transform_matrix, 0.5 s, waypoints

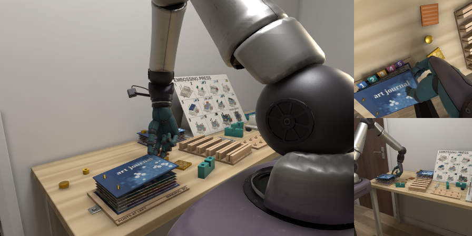R 455 -63 70, -41 68 -61, 21 -58 -78, 21, tips 15 29 124, 24 65 126, 6 65 126, -10 40 66, -22 39 59. Base. Camera -23 296 298, 71 -67 -21, -69 -72 -3
matrix: 0.889 0.205 -0.409 0.455 0.446 -0.585 0.677 -0.063 -0.100 -0.785 -0.612 0.070; gripper: 0.021; thumb: 0.015 0.029 0.124; index: 0.024 0.065 0.126; middle: 0.006 0.065 0.126; ring: -0.010 0.040 0.066; little: -0.022 0.039 0.059
base: 0.000 0.000 0.000

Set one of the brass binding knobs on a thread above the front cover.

matrix: 0.886 0.289 -0.363 0.455 0.455 -0.693 0.559 -0.085 -0.090 -0.660 -0.746 0.080; index: 0.023 0.065 0.125; middle: 0.006 0.066 0.125; little: -0.021 0.039 0.059
base: 0.000 -0.001 0.001
